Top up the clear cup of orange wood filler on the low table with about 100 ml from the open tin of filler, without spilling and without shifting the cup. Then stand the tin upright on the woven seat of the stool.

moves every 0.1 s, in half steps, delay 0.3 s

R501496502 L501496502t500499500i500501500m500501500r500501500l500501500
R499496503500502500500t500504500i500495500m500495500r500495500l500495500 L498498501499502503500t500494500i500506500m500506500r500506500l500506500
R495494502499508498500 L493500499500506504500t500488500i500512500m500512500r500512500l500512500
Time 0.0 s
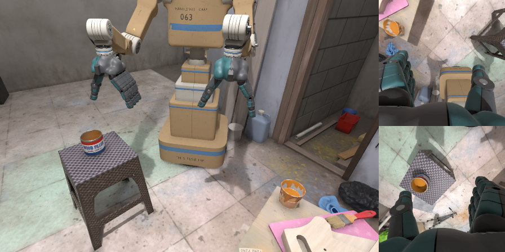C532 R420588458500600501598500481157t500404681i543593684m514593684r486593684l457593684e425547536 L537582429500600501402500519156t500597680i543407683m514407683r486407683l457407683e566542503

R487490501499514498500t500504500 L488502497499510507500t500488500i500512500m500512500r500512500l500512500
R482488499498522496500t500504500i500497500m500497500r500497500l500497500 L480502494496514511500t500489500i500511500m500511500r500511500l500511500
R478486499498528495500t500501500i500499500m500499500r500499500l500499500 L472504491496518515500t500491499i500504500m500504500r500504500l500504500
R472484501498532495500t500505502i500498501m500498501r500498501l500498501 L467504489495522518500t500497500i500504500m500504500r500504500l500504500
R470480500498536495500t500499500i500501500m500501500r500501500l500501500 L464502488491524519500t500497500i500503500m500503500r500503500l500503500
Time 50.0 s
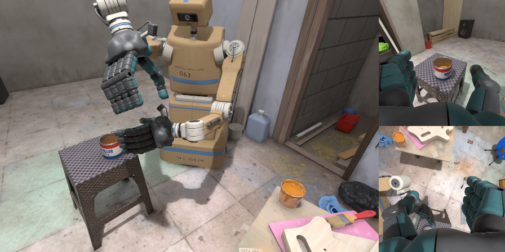C532 R470557389532587463445485418121t500425681i543572684m514572684r486572684l457572684e444542484 L444616435405518526527500596150t500589680i543414684m514414684r486414684l457414684e545619490

done
